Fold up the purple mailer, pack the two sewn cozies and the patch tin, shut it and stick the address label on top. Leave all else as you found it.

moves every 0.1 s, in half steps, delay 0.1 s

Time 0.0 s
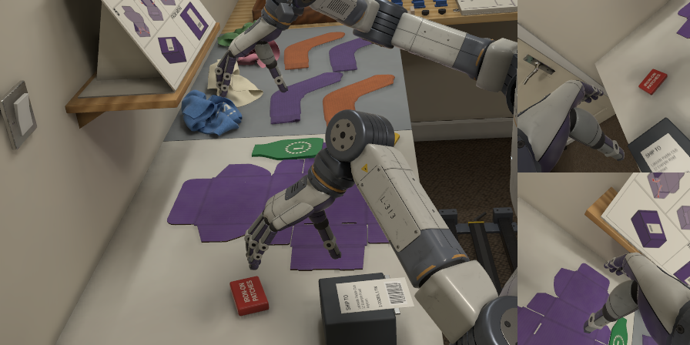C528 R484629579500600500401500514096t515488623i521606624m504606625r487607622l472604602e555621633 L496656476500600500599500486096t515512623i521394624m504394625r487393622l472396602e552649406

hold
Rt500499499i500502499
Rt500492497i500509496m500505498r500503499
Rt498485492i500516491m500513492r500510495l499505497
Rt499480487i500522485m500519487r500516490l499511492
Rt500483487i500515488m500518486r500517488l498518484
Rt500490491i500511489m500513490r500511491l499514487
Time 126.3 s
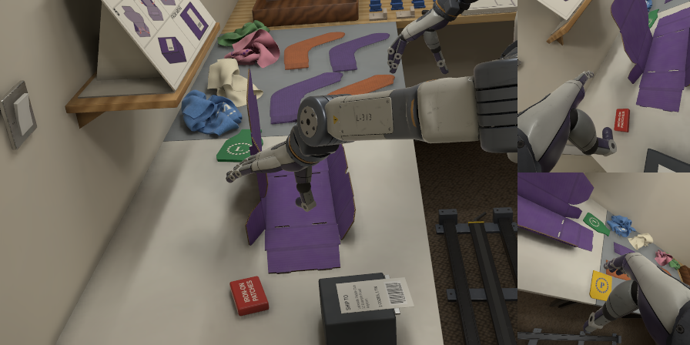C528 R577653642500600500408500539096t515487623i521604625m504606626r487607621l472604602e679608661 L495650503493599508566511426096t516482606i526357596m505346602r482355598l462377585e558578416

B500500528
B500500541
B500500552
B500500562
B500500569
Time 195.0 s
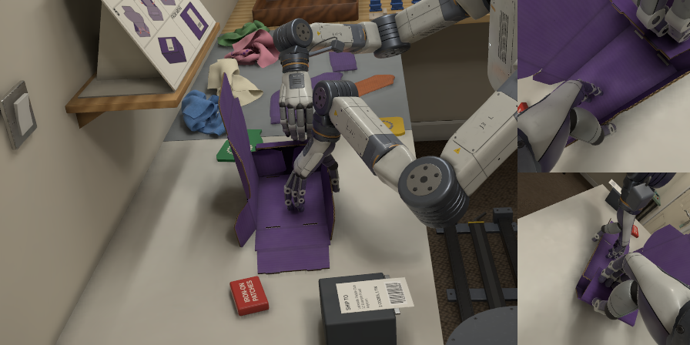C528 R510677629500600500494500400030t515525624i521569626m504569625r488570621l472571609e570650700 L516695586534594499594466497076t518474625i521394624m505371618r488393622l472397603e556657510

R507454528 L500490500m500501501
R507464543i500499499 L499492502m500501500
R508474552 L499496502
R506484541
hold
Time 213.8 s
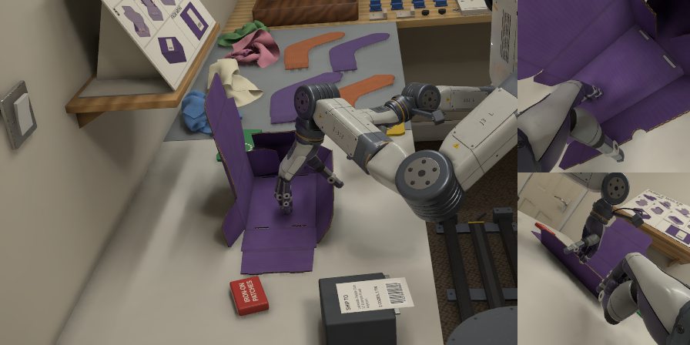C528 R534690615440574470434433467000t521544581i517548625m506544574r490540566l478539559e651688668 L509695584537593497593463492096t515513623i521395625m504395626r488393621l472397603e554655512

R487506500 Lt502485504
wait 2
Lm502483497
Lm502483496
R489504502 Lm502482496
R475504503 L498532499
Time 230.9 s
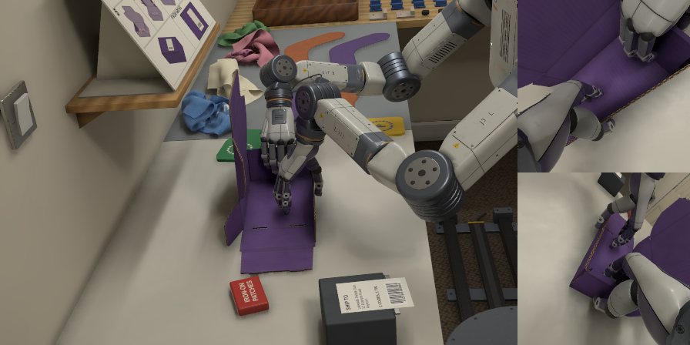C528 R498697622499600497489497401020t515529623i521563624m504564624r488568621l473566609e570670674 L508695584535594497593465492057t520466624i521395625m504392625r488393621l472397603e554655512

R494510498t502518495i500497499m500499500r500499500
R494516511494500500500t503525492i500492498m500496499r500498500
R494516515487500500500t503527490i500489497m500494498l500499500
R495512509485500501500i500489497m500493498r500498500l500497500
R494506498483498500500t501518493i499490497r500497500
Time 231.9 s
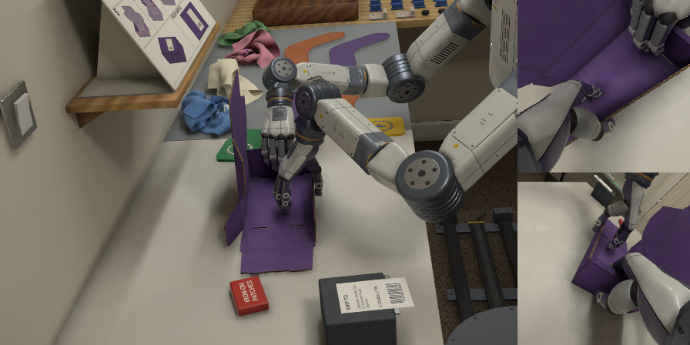C528 R498697625498598481490480402004t516540621i521558624m505559624r488561620l472563610e574672676 L508695584535594497593465492057t520466624i521395625m504392625r488393621l472397603e554655511

R493498495494500500500t503525488i499485494m500492497r500498500
R493498495t503526488l501497499
Rt503527487i499484493m500492496l501496499
Rt503528486m500491496r500497499
Rt503529485i499483492l500497499
Rm501491495l501497499
R493502495502502501500
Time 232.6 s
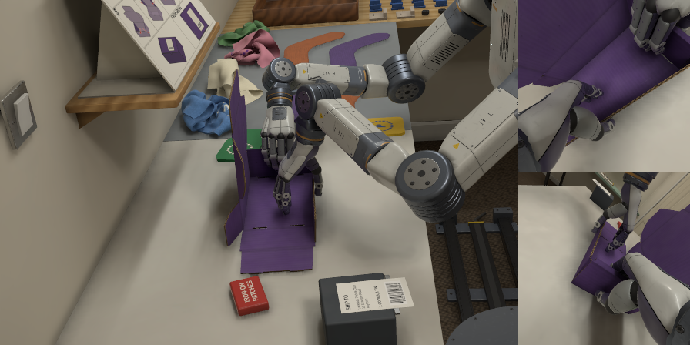C528 R498697625498598479490479403003t516540622i521558624m504559624r488561621l472562609e574672676 L508695584535594497593465492057t520466624i521395625m504392625r488393621l472397603e554655511

R494506493509502499500
R494510493515500499500
R495514492518500498500
R494516493516500497500
R494518493514502497500e495500490
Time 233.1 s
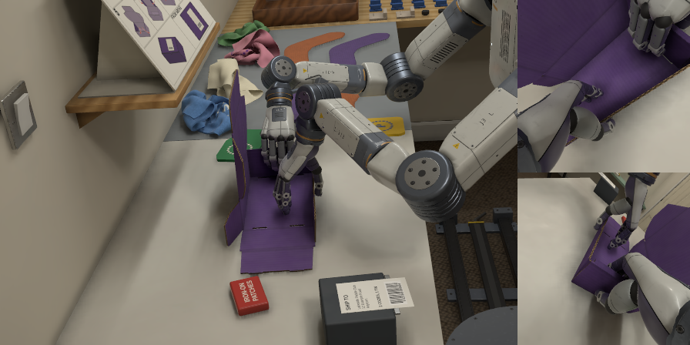C528 R498697624498599488490488401003t516540622i523557624m505558623r488560620l473561609e572671676 L508695584535594497593465492057t520466624i521395625m504392625r488393621l472397603e554655512

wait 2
R494518498501500498500i497485493m500491496l500499500
Lt499499499
Rt502527487
Rt501514494i500493497m500496498r500499500
R493516495501500498500t501500500i501500500m500501500r500501500l501500500
R493514495t500498500i501502500m500502500r500503500l500503500 Lt500499500
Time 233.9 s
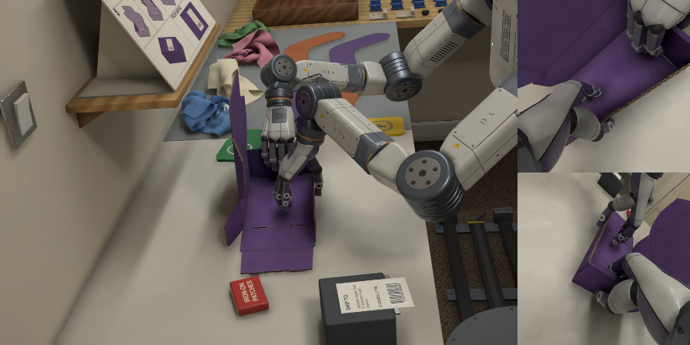C528 R498697624499600495489495401004t516539622i522557624m505558623r488560620l473561609e571670675 L508695584535594497593465492056t519465623i521395625m504391625r488393621l472397603e554655512

R494510498t500496500i501504500m500504500r500505500
R494506498501500498500t500491501i501509501m500509501r500507501l500509500
R494502500503500499500t499489501i500511501m500511501r500506501l500508500
R494490500t499490502i499511501m499510502
R494470500503500499500t499495501i498508501r500502500l499503500
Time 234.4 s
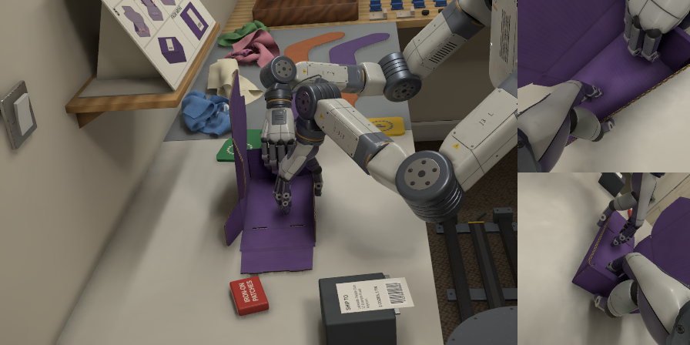C528 R498698624499600496490496401022t516529623i523566625m505567624r488567621l473568609e571670674 L508695584535594497593465492056t519465623i521395625m504392625r488393621l472397603e554655512

R494446500503500499500t500499501i498501501m499499501r500501500
R494428498505500498500i499497500m500497500
R502430511r500499500
R512446530503500499500m500497500r500499500
R513472533i500499500m500497500
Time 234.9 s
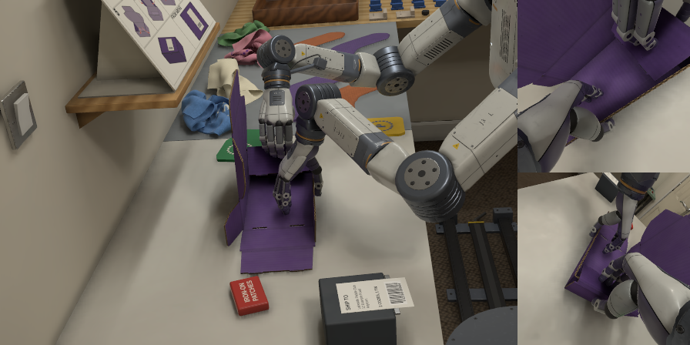C528 R499683625500600499489499401030t515525624i521570625m504570625r488570622l472571609e567665677 L508695584535594497593465492056t519465623i521395625m505392625r488393621l472397603e554655512

R506492519501500498500m500499500
hold
hold
hold
R495494530485500501500t500493500i500508500m500507500r500507500l500507500e515508512
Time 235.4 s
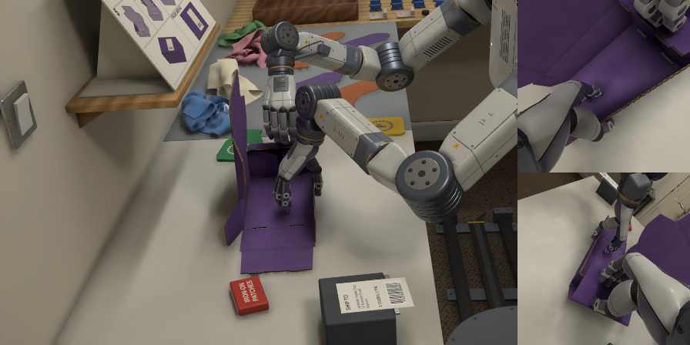C528 R501680628500600500489500401029t515525624i521569625m504568625r488570621l472571609e568665679 L508695584535594497593465492056t519465623i521395625m505392625r488393621l472397603e554655512

R495486558469500503500t500488500i500514500m500512500r500511500l501509500e529514526
R492488572447500506500i500511500l501508500e541524526
R490502560430500506500t500494500i500505500l500506500e543530512
R485530533421500506500r500502500e540540485
R483558506421500506500e529542462
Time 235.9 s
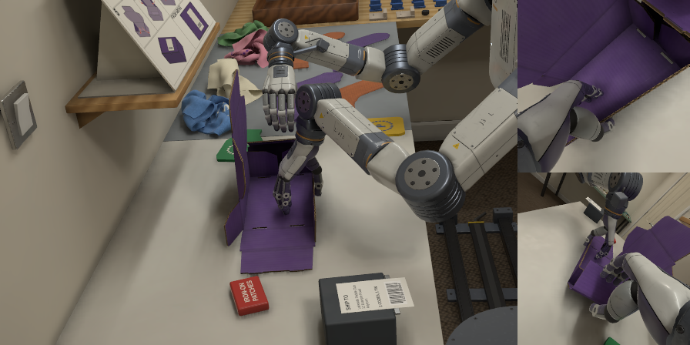C528 R501677639496595468490468406052t515514625i521581625m504580625r488580621l473581609e575669683 L508695584535594497593465492056t519465623i521395625m504392625r488393621l472397603e554655512

R484580492433500507500e516536453
R486580491451502505500e505520459
R492556493473502503500e500510477
hold
hold
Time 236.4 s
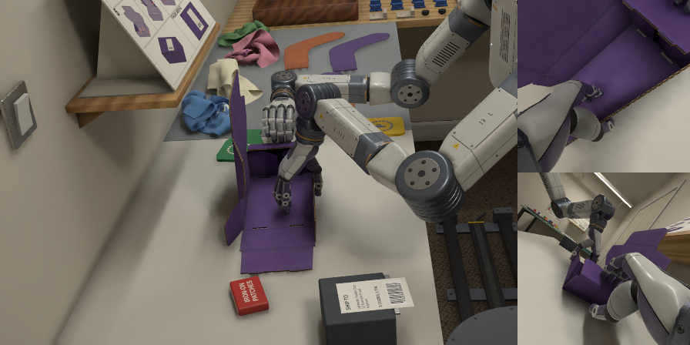C528 R499690637492567426493425434053t515513625i521581625m504581625r488581622l473583609e579676675 L508695584535594497593465492056t519465623i521395625m504392625r488393621l472397603e554655512

hold
R492494482m500499500
R491482462
R489472449505498498500m500499500
R490474447510498497500
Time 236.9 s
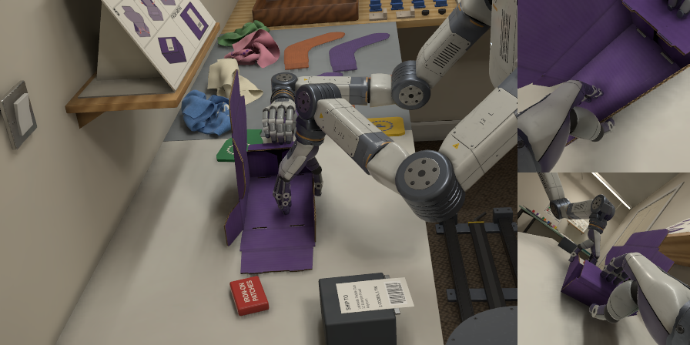C528 R498687633492567426493426433052t515513625i521581625m504580625r488581622l473583609e579677673 L508695584535594497593465492056t519465623i521395625m504392625r488393621l472397603e554655512

R488484446518500498500
R489496445525500497500
R492514459534500496500
R495526473541500494500e494496500
R495536485543502495500
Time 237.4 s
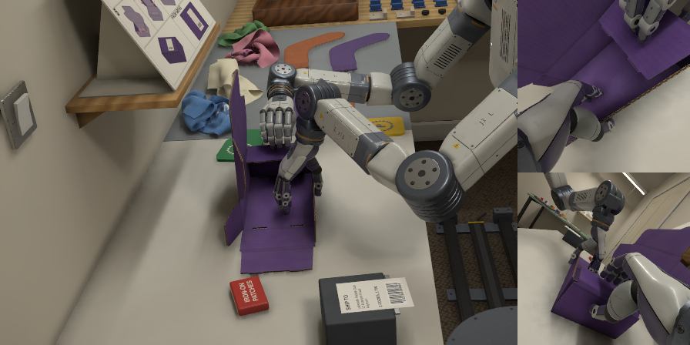C528 R498686621494581442492442419052t515513625i521581625m504580625r488581622l473583609e577676672 L508695584535594497593465492056t519465623i521395625m504392625r488393621l472397603e554655512

R494534487540500496500
R492526493527500497500
Rm500501500
hold
hold
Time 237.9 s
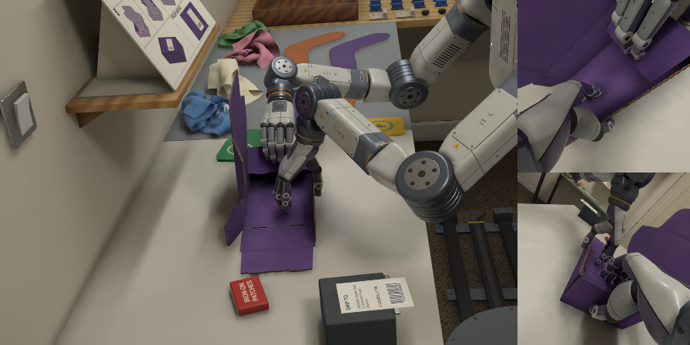C528 R498691620496593463490462408053t515513625i521581625m504580625r488581622l473583609e575675672 L508695584535594497593465492056t519465623i521395625m504392625r488393621l472397603e554655512

Rt500501499
R494506500501500498500
R494510498507500498500i500489500m500489500r500489500l500489500
R495516496518500496500t500508500i500496500m500498500r500495500l500495500
R493522495525500497500
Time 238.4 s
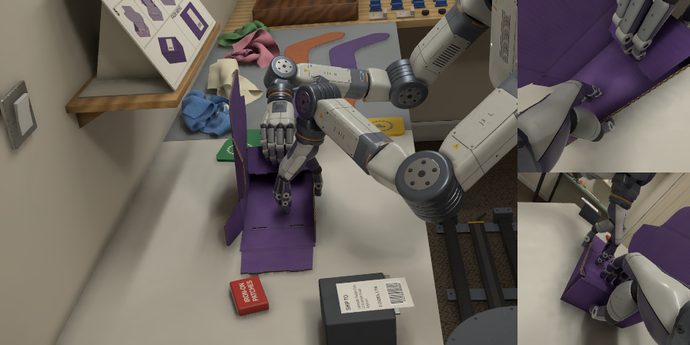C528 R498692620496594467490467406046t515514624i521574626m504575625r488574622l472575609e575674672 L508695584535594497593465492056t519465623i521395625m504392625r488393621l472397603e554655512

R493524497527500495500t501512500i500500499m500501500r500498500l500498500
R493522497525500497500i500497499m500498499
R495520496525500497500t501508499i500495499m500496499r500496500
R495520496523500496500t500509499i500495500m500496500r500499500l500498500
R494518498523500496500t501510498i500495500m500497500r500498500l500498500
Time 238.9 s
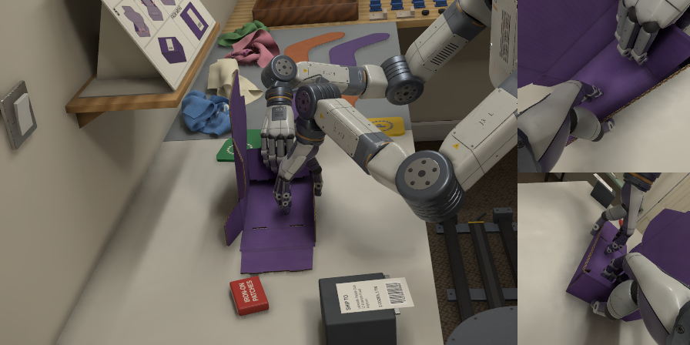C528 R498696621498599489489489401036t515522624i521572624m504574625r488572622l472573609e571671673 L508695584535594497593465492056t519465623i521395625m504392625r488393621l472397603e554655512

R494516498516500497500t501511498i500495500m500497500l500497500
R494512498509500499500t501512497i500494499m500496499l500497500
Rt501512497i500495499m500496499r500498500l500497500
Rt501513497i500495499m500496499
Rt501513497i500495499m500497500r500498500l500498500
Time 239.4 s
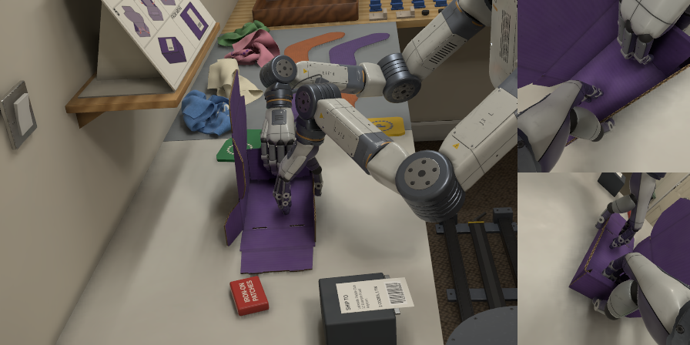C528 R498697622499600497489497401026t515527623i521567624m504569624r488570622l472570609e570670673 L508695584535594497593465492056t519465623i521395625m504392625r488393621l472397603e554655512

Rt501514497i500495499r500498499
Rt501516496i500495499m500498500r500498499l500498500
Rt501517496i499494499m500497500r500498500l500498500
Rt501517496r500499500
Rt501512497i500498499m500499500
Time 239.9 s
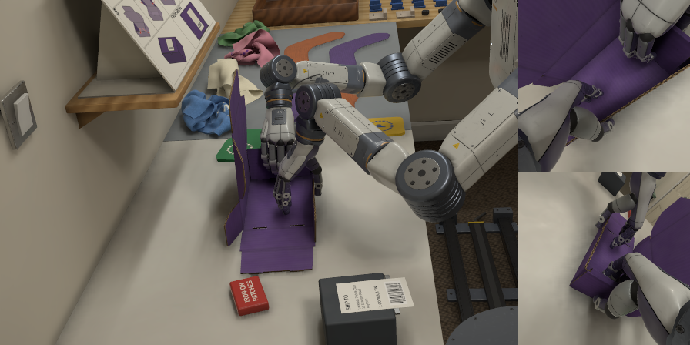C528 R498697622499600497489497401020t515529623i521563624m504565624r488567621l472567609e570670673 L508695584535594497593465492056t519465623i521395625m504392625r488393621l472397603e554655512

Rt501507499i500502501m500502501l500499500
Rt500503500i500503501
Rt500501500i500503501m500503501r500501501
Rt500501500i500503500
R494510500496500499500t501511497i500498499m500499499r500499500
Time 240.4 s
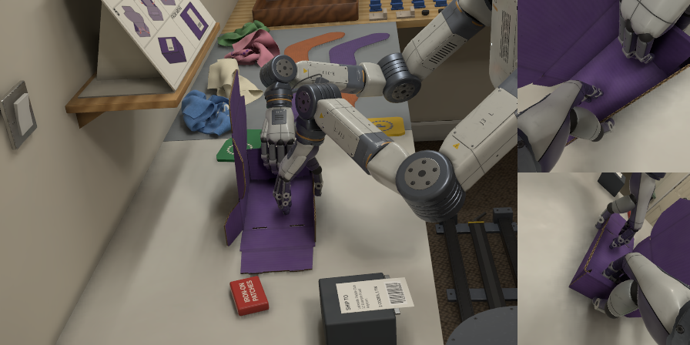C528 R498697621499600497489497401025t515526624i521566625m504567625r488567621l472566609e570670673 L508695584535594497593465492056t519465623i521395625m504392625r488393621l472397603e554655512

R494514511492500499500t502526491i500490497m500495498r500497499
R494516517489500500500t503530489i500487496m500494497r500496499
R494510511487500501500t503527490i500487496m500493498l500499500
R495504502485498501500t502521492i500489497m500495499r500498500l500498500
R495500496483498500500i499488497m500496500r500498500l500497500
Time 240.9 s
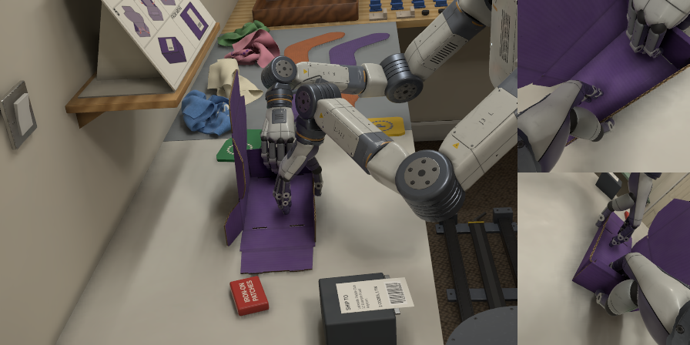C528 R498698625498599489489489401005t516540621i521559623m504561623r488564621l472565609e573671675 L508695584535594497593465492056t519465623i521395625m504392625r488393621l472397603e554655512

R493498495483500500500t502520491i499487495m500495499r500497500l500497500
R493498495485500501500t502523490i499485494m501494498l500496500
R493496495489500502500t503525489i500484494m501493498r500497499l500496500
R495494496491500501500t503526488r500497499l501497499
R495494496494500500500t503527487i499483493m500492497l501496499
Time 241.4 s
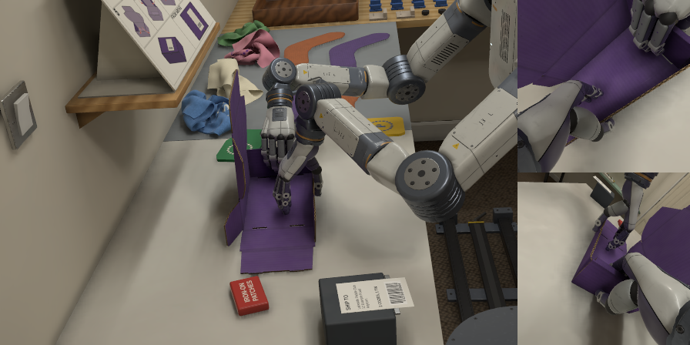C528 R498698625498598480490480403004t516539622i522557624m505559624r487561621l472563610e574673675 L508695584535594497593465492056t519465623i521395625m504392625r488393621l472397603e554655511

Rt503529485i498483492
R493496495496500500500m500492496l500497499
Ri498482491r501497499
Rl501497499
hold
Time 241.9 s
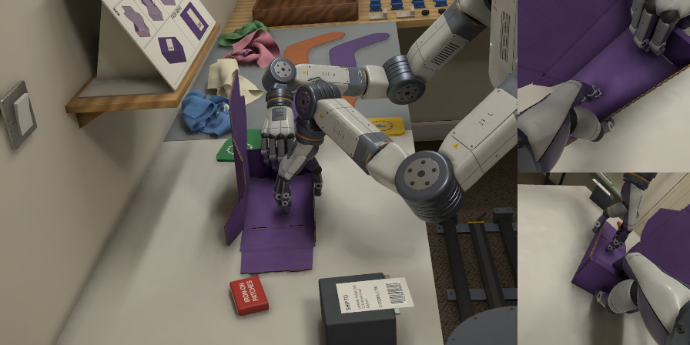C528 R498698625498598479490479403004t515539622i519557624m504559624r488560621l472562609e574673675 L508695584535594497593465492056t519465623i521395625m504392625r488393621l472397603e554655511

R493500495504502500500
R492504493511502500500
R492508493520500499500
R492514493522500498500
R492518493525502497500e488494487
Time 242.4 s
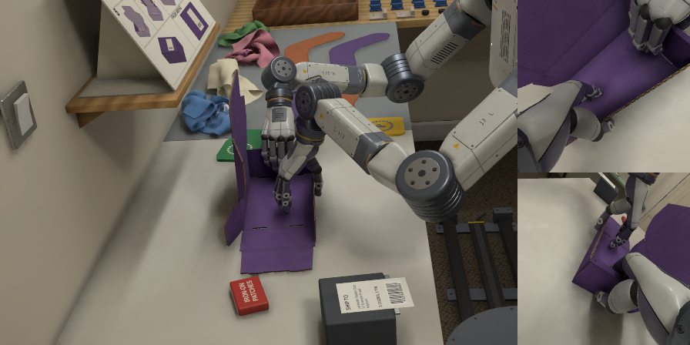C528 R498698624499600490490490401003t515539622i519557624m504558623r488560620l472561609e572671675 L508695584535594497593465492056t519465623i521395625m504391625r488393621l472397603e554655512

R492522493525502497500
R492526493523502496500m500492496r500499500l500500501
R492530493521500495500 Lt499499499
R493532495517500496500t505532482i501485493m500494498r500498500l500499500
R493532497512500496500
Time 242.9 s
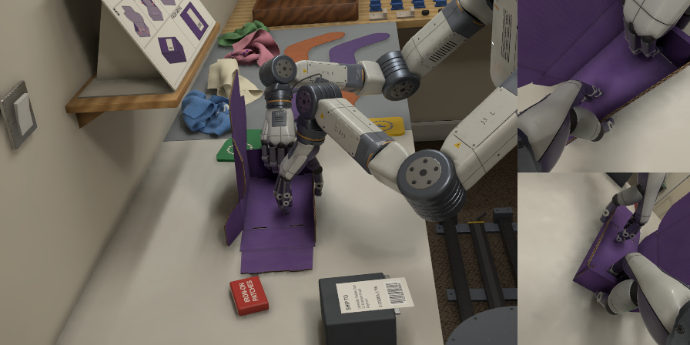C528 R498698624500600509489509401003t515538622i519556623m504557622r488559620l473560609e569668673 L509695584535594497593465492056t519463622i521395625m504390625r488393621l472397603e554655512

R493532497508500497500
hold
hold
R494528500495500496500t504527488i501488496m501496499r500498500l500499500
R494522500488500498500t501511497i501495499m500498500r500499500l500499500
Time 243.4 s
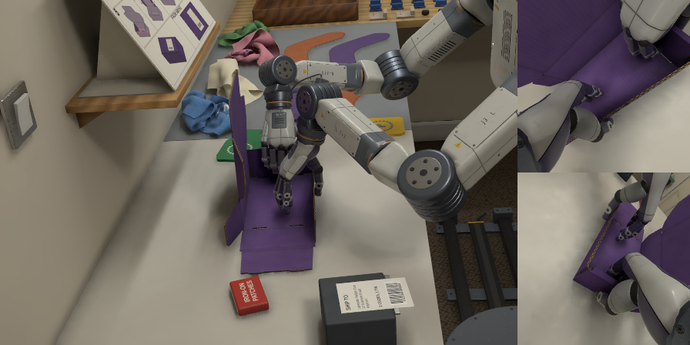C528 R498698624500599512490512401003t515538622i519556623m504557622r488558620l473559609e568668672 L509695584535594497593465492056t519463622i521395625m504390625r488393621l472397603e554655512

R494518500485500499500t500499500i500501500m500501500r500501500l500501500
R494516500485500499500t500497500i499503500m499503500r500503500l500504500
R494512500488502498500t500496499i499505500m500505500r500505500l500506500
R494504500492500499500t500492500i500510501m500509501r500508501l500509500 Lt500499500
Rt500491501i501512501m500510502l500508500
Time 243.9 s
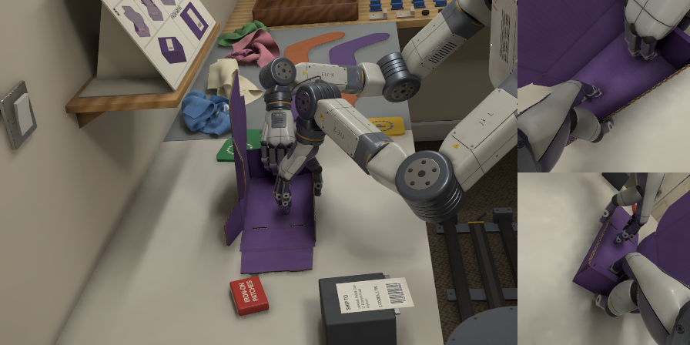C528 R498699623500600501489501401013t515533622i519560623m504561622r488562621l473563609e570670673 L508695584535594497593465492056t518465622i521395625m504392625r488393621l472397603e554655512

R493504502498500499500i501512502m500510503r500505501
Rt500497502i502506502m501507503l500503500
Ri501498501m500500501r499501500
Ri501495500m500496500
R496500500498500499500
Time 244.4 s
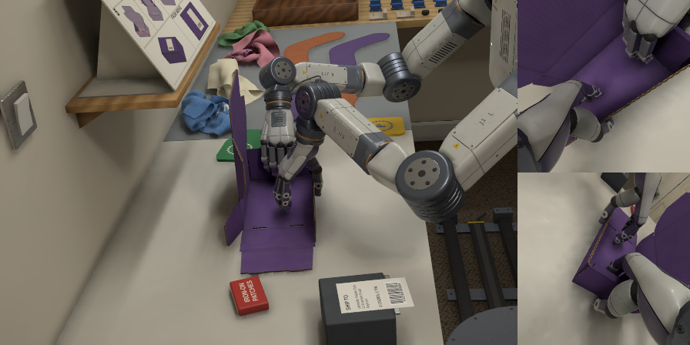C528 R498699624500600500489500401031t515525625i521571626m504571626r488569622l473570609e570670673 L508695584535594497593465492056t518465623i521395625m504392625r488393621l472397603e554655512

R495492502496500500500
R495490502494500500500
hold
hold
R494508500m500498499
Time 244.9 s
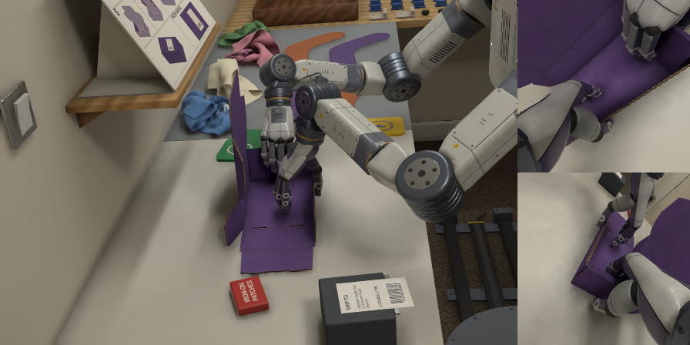C528 R498697624499600497490497401028t515526625i521568625m504569626r487569622l473570609e571670674 L508695584535594497593465492056t518465623i521395625m504392625r488393621l472397603e554655512

R494510500
Ri500499500
hold
Rm501498500
hold
Rt500506500i500495500m501500500r500495500l500495500
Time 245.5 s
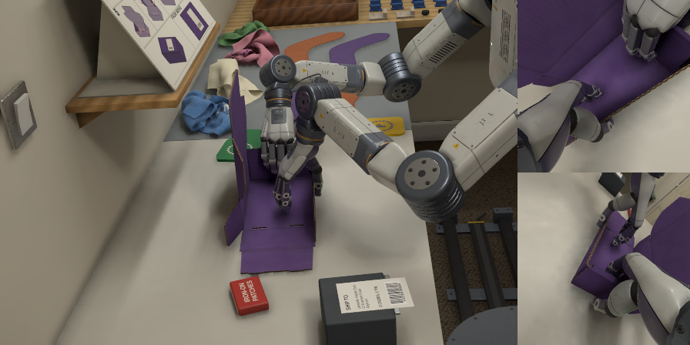C528 R498697623499600497489497401027t515526625i521568625m504568625r487569622l473570609e571670674 L508695584535594497593465492056t518465623i521395625m504392625r488393621l472397603e554655512

R495508502m500501500
R495508502503500499500t500506500i500499500r500495500
R495510502t500506499m499501500r500501500l500496500
R494510500503500499500t500506500l500496500
R494510500503500499500i500501500l500496500
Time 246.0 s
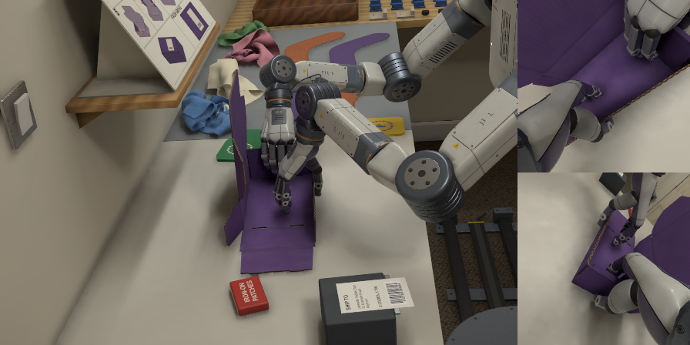C528 R498698624499600498490498401020t515532625i521565626m504568625r487565622l472565609e571670674 L508695584535594497593465492056t518465623i521395625m504392625r488393621l472397603e554655512

R494508500504500500500t500499500i500499500r501499500l500501500
R494510500505500498500t501514494i500491498m500496499r501497499l500499500
R494510500505500498500t503529486i499483494m500492497r501496499
R494510498505500498500t505538479i499479492m501489496r500494498
R493508495504500500500t505534481
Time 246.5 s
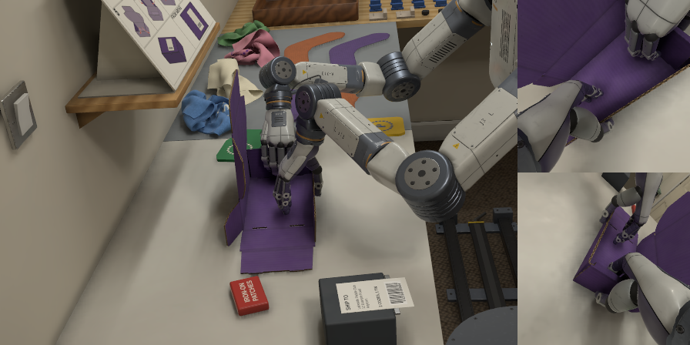C528 R498699625500600502489502401006t515540622i521559624m504563623r488564621l472563609e570669674 L508695584535594497593465492056t518465623i521395625m504392625r488393621l472397603e554655512

R493508491504500500500i500483493l500498500
R493510491504500500500
hold
R495512492501500498500l501500500
Rl500501500
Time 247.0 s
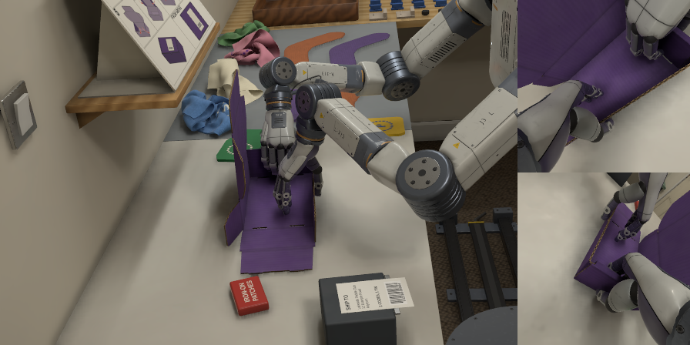C528 R498699625500600505489505401004t516541622i522559624m505561622r488562620l473562609e570669673 L508695584535594497593465492056t518464623i521395625m504391625r488393621l472397603e554655512

hold
Rl500499500
Rt502517493i499492497m500498499r500499500l500499500
R495514490503500499500t500499500i500499500m500499500r500499500
R493516489503500497500i500501500m500501500r500501500l500501500
R495516490m500501500r500501500
Rr500499500
Rm500498500r500498500
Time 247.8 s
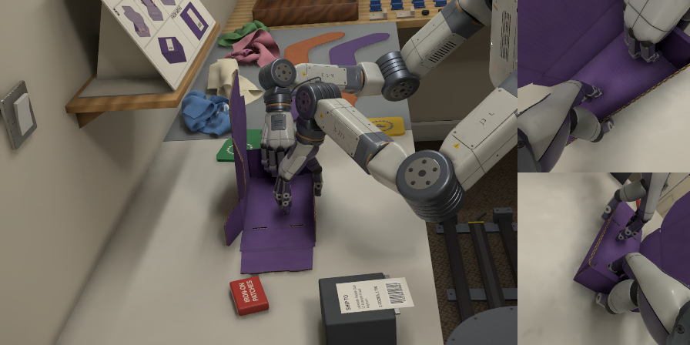C528 R498700624501600507489507401010t515536623i522559623m505562622r488562620l473563609e569669673 L508695584535594497593465492056t518464623i521395625m504392625r488393621l472397603e554655512

Rt500499501i499505502m499505503r500498501
Rt500505499i499502501m499503502
Rt501512496i499499500m500502501
R494512498
Rt501508497i500499500
R494508498498498499500t500502500i500499500
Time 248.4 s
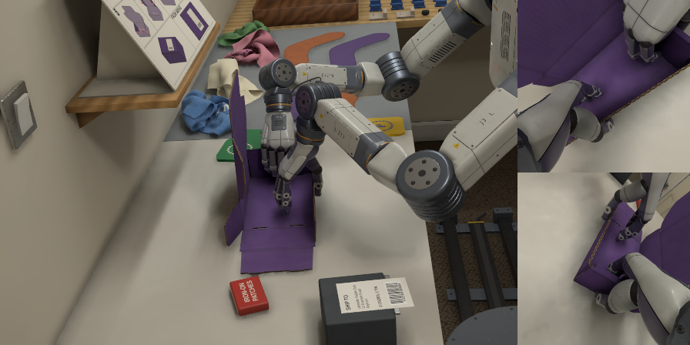C528 R498700624501600507489507401010t515536624i521559624m504563624r488561621l473563609e569669673 L508695584535594497593465492056t518464623i521395625m504391625r488393621l472397603e554655512

R494506498t500498500i500501500m499501500r500501500l500501500
R494506498498500499500t500496500i500504500m499504500r500504500l500504500
Rt500496500l500504500
Rm500503500r500503500
Ri500502500
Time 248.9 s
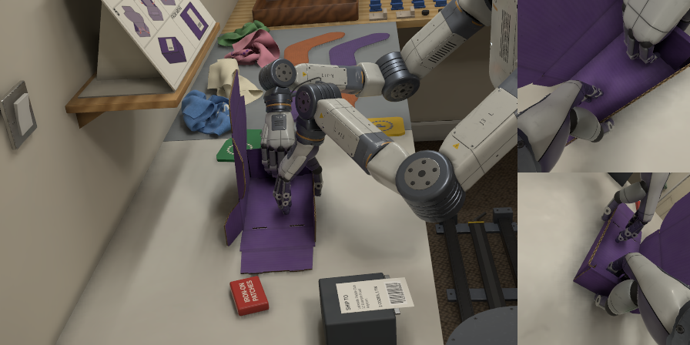C528 R498700623500600506489506401017t515532624i521562624m504566624r488564621l473566609e569669673 L508695584535594497593465492056t518464623i521395625m504392625r488393621l472397603e554655512

hold
R494500500496500499500t500500501i500505502m500498502r500498500l499498500
R495490502494500500500i500506502r500498500
R494480504489500500500t500501500m500497501r500499500
R494476504489500500500t501504499i500499500m500499500
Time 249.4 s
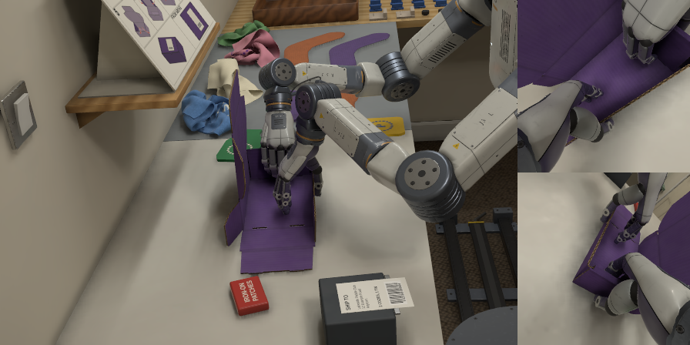C528 R498699623500600503489503401021t515530625i521567625m504566626r487565622l472566609e570669673 L508695584535594497593465492056t518464623i521395625m504392625r488393621l472397603e554655512

R494476504489500500500t501512497i499493499m500497499r500498499l500498500
R494476504489500500500t502519494i499488498m500495498r500497499
R494476504489500500500t503525490i499487496m501493497r500496499
R493474502487500501500t502518493i500492498
R494476498t501512496i500496499m500498500l500498500
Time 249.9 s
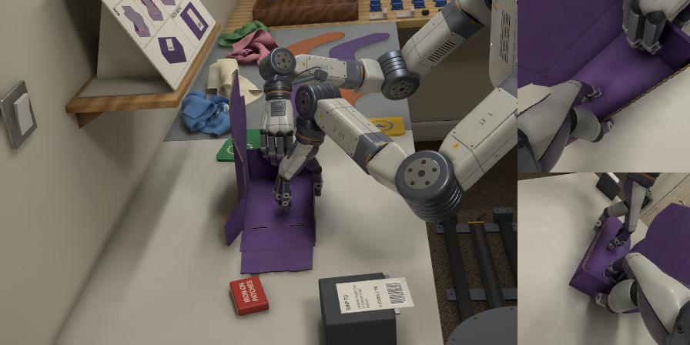C528 R498692624500600494489494401008t515538623i520560624m504562624r487563621l472563609e570669675 L508695584535594497593465492056t518465623i521395625m504392625r488393621l472397603e554655512

R493484495493500502500t500506498i500499500m500499500
Rt500504499i500501500m500501500
R493496495498500499500t500502499i500502500m500501500
Rt500502499r501500500
Rt500502499i500501500m500501500
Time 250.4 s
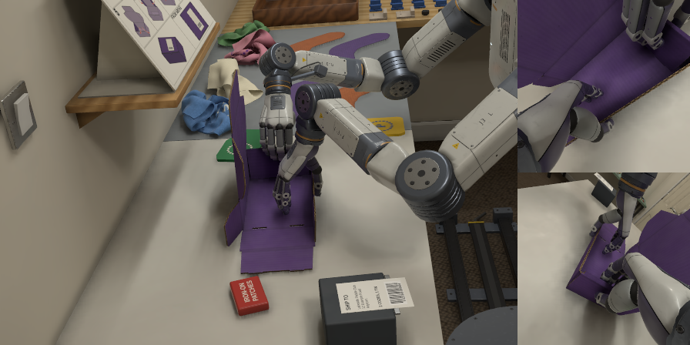C528 R498689624499599489489489401012t515536624i521562625m504563625r487562621l472562609e570669675 L508695584535594497593465492056t518465623i521395625m504392625r488393621l472397603e554655512

R494504500t500503499i500501500r500501500
Rt500503499
Rt501505499m500499500
Rt501507498i500498500m500498500
Rt501512497i500496499m500497499
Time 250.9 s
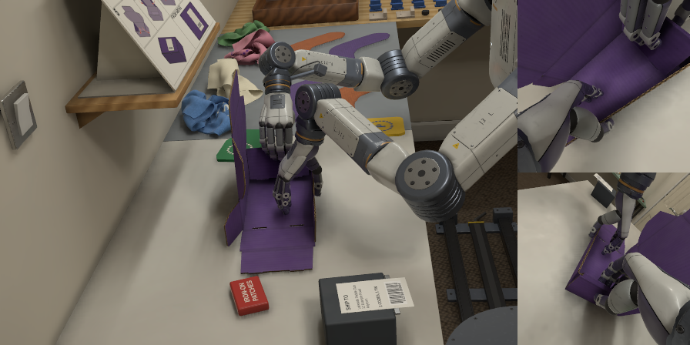C528 R498689624499599489489489401016t515533624i521564625m504565625r487564622l472562609e570669675 L508695584535594497593465492056t518465623i521395625m504392625r488393621l472397603e554655512

Rt502517494i500493498m500495498r500498499
Rt503529487i500487495m500492497r500496499
Rt505537480i499481493m500489496r501494498
Ri499484494l501497499
Rt505533482l501496499
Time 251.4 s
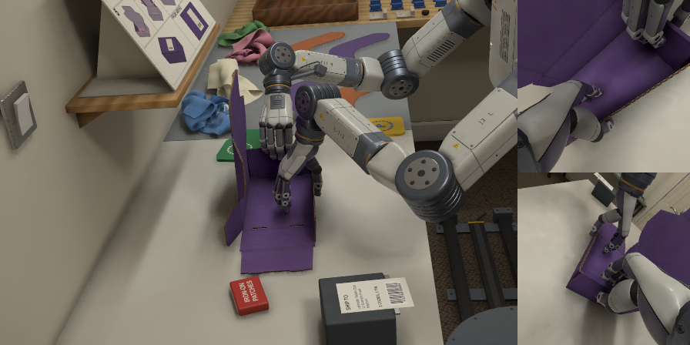C528 R498689625499599490489490401005t515540623i521559623m504560624r488562621l472562609e570669675 L508695584535594497593465492056t518465623i521395625m504392625r488393621l472397603e554655512

Ri500485494
R493500495500500500500
R494504493507500498500
R494506493511500498500
R494510493513502499500
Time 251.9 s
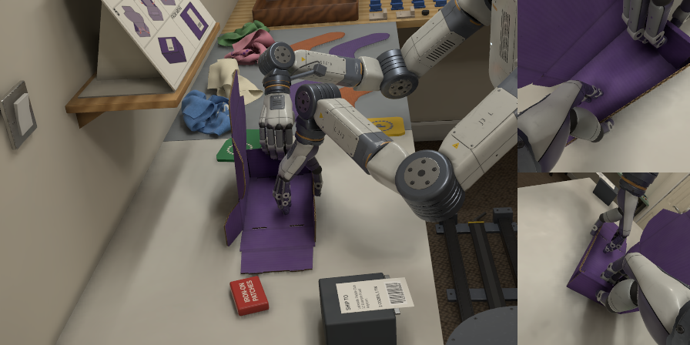C528 R498690625499600493490493401004t515540623i521558624m504560624r488561621l473561609e570668675 L508695584535594497593465492056t518465623i521395625m504392625r488393621l472397603e554655512

R494514493515502499500
R494518493516500497500e492500488
R495522492517500496500
R494524493515502495500
R494526493514502497500 Lt499499499
